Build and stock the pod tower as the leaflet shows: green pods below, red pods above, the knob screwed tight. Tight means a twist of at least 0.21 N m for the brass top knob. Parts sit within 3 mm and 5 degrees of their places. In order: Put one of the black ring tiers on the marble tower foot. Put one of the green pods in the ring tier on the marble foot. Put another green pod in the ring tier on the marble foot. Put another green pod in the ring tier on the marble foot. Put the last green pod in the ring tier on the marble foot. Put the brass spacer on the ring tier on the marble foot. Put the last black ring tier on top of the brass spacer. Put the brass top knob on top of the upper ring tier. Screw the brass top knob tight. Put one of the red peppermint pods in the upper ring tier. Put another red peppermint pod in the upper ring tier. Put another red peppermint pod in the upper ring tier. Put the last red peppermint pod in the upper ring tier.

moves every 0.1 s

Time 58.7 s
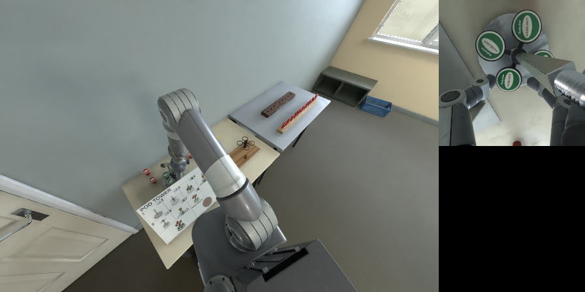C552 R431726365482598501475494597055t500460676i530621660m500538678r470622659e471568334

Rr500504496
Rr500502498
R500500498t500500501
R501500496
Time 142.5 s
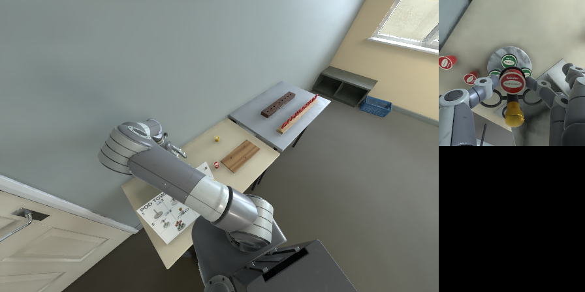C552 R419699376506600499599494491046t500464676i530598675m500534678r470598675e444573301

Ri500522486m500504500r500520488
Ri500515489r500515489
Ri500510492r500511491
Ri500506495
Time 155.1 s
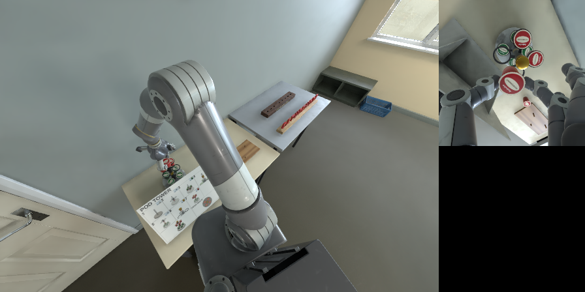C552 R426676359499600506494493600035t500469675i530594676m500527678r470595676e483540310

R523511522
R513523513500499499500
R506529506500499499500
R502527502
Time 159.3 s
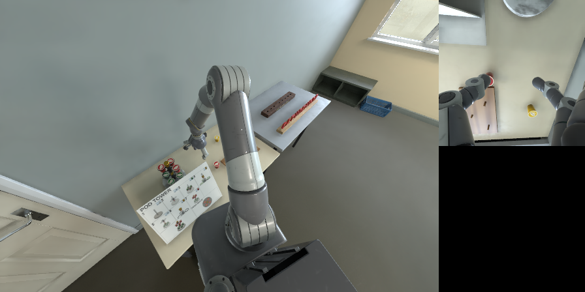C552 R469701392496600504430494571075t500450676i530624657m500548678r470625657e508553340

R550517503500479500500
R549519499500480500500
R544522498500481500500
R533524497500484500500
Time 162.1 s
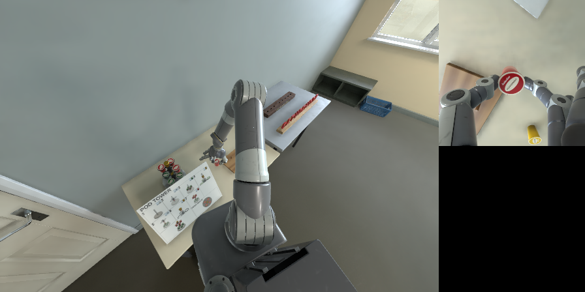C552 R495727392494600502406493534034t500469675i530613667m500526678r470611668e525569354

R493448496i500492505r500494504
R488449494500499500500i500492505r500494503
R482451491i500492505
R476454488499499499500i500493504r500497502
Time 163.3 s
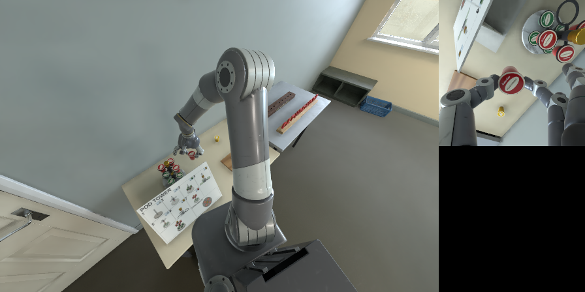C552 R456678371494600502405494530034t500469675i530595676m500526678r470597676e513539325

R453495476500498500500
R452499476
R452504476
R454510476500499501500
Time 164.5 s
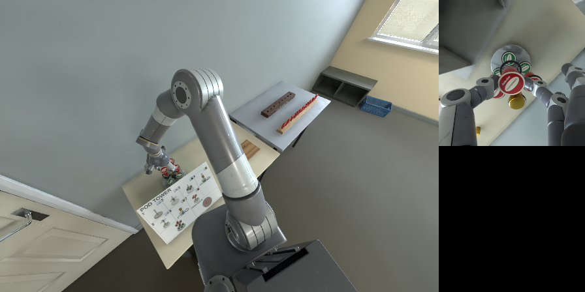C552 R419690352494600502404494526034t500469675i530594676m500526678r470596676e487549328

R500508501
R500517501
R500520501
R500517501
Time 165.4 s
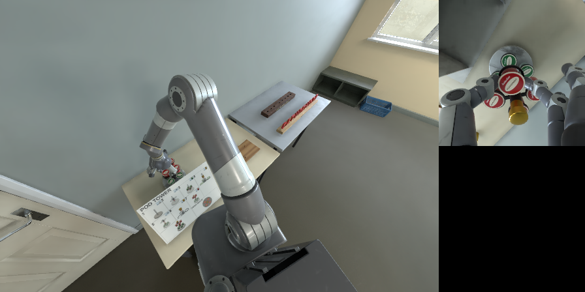C552 R419699352494600502404494526034t500469675i530594676m500526678r470596676e483554331

R500500500t500502499m500496499
Rt500499500m500501500
Rt500498500m500502500
R500501500t500497500m500503500
Rt500496500m500504500
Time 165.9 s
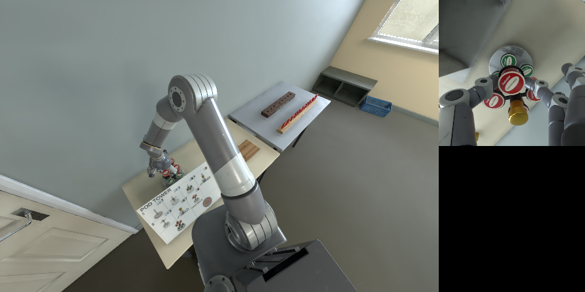C552 R419699352494600502404494526040t500466675i530594676m500529678r470596676e483554331

R500501500t500492500i500514493m500509500r500514492
R500501500i500520489r500517490
R500501500r500516490
Rt500499501i500515490r500516489
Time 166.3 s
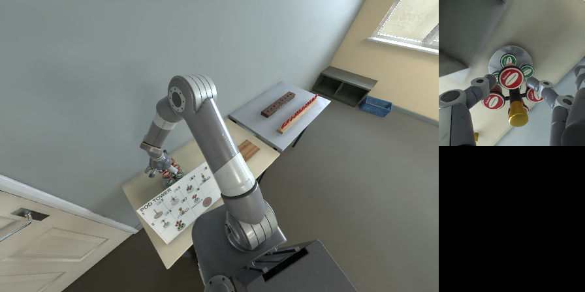C552 R419699352494600502404494526055t500459675i530613666m500538678r470613666e483554331

Ri500512491r500513490
Ri500509493
Ri500505495r500503497
R500498500r500505496
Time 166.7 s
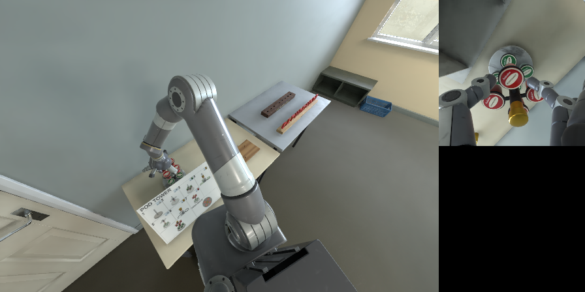C552 R419699352494600502404494526055t500460676i530623658m500538678r470621660e483554331

R500489500
R501478500r500503497
R501467499
R500461499i500501500
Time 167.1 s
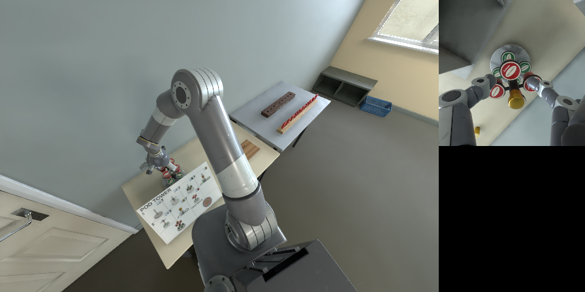C552 R419688352494600502404493526055t500460676i530624657m500538678r470624657e487549328

R501462499498500499500
R503465498496500499500
R507464496494500499500e522488496
R512461493492500499500
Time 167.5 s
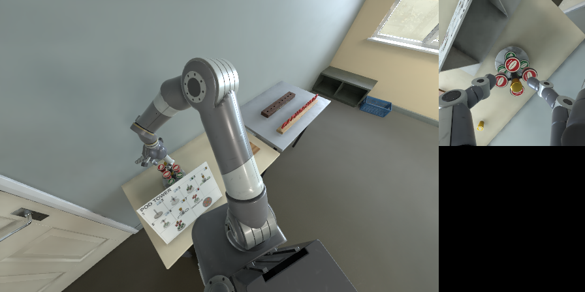C552 R421672351495600496404496526055t500460676i530625657m500538678r470625657e495542323

R515461491491500499500
R514466490491500499500
R512477492493500499500
R509488494495500499500
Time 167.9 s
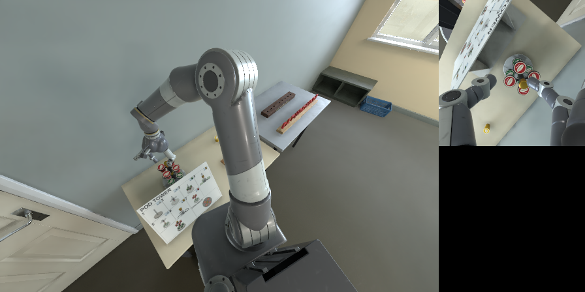C552 R427659347495599486404499527055t500460676i530625657m500538678r470625657e504537319

R505496496
R502499499498500500500
hold
hold
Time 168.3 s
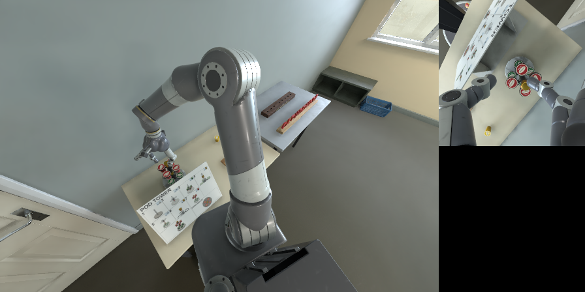C552 R428658346495599483404500527055t500460676i530625657m500538678r470625657e505537319

hold
hold
hold
hold
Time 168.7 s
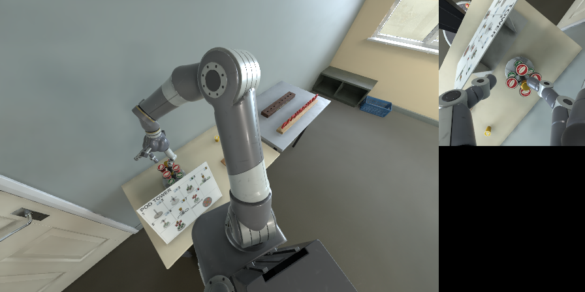C552 R428658346495598483404500526055t500460676i530625657m500538678r470625657e505537319

hold
hold
hold
hold
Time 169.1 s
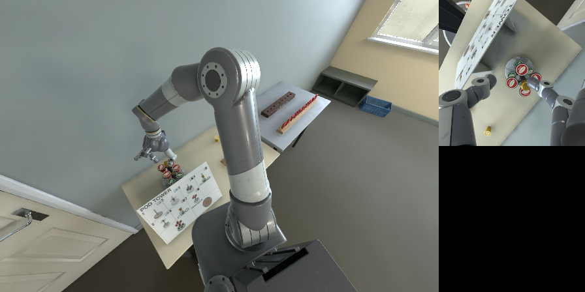C552 R428658346495598483404500527055t500460676i530625657m500538678r470625657e505537319

done
